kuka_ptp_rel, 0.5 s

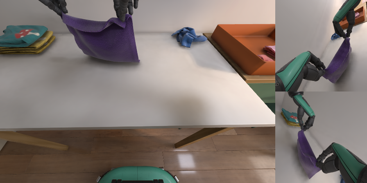R joints 120 27 -67 104 65 -82 49, 573 43 1001, 22 11 -97, 86 45 24, 2, tips 18 35 125, 21 52 126, 9 52 126, -13 47 122, -28 49 110. L joints -28 115 71 95 121 -56 -15, 617 231 1000, 19 -18 -97, -71 65 -26, 0, tips 14 -39 124, 22 -54 126, 5 -53 126, -13 -47 122, -28 -49 109. Torso joints 81. Base. Head 0 32. Camera 245 0 1087, 59 0 -80, 0 -100 0

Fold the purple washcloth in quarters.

R: PTP_REL {A1 1.40, A2 3.32, A3 5.06, A4 -0.09, A5 3.94, A6 1.25, A7 -6.86}
R: GRIP(0.0)
L: PTP_REL {A1 7.34, A2 -3.29, A3 1.40, A4 8.87, A5 -8.29, A6 -0.56, A7 17.31}
SET_torso({t1 -1.1})
